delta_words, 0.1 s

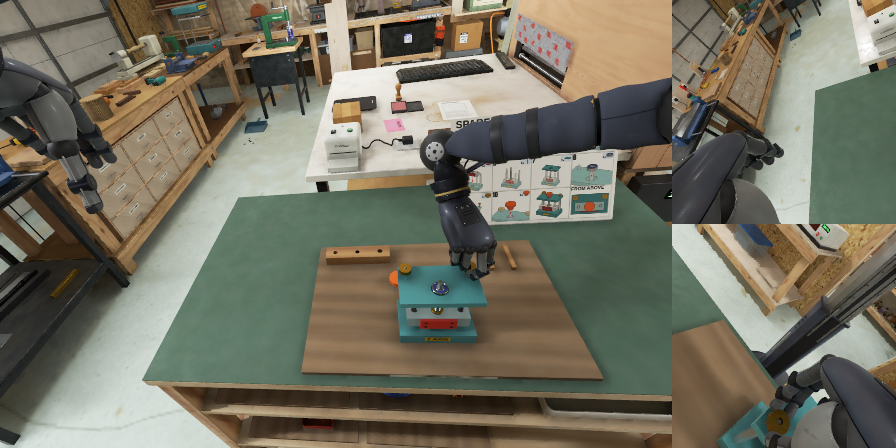R 193 476 404, 0 100 0, 28 0 -96, 18, tips 15 29 125, 24 62 126, 6 63 125, -10 40 65, -22 39 59. L -287 149 300, 0 100 0, 44 0 -90, 96, tips 15 12 123, 21 -106 124, 4 -106 125, -13 -107 122, -28 -104 102. Base. Camera 646, -9 64 76, 99 13 0

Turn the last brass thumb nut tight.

R right 1 cw 20 close 16t501510497i499495498m500496498r500500497l501500498 L right 0 B500500500
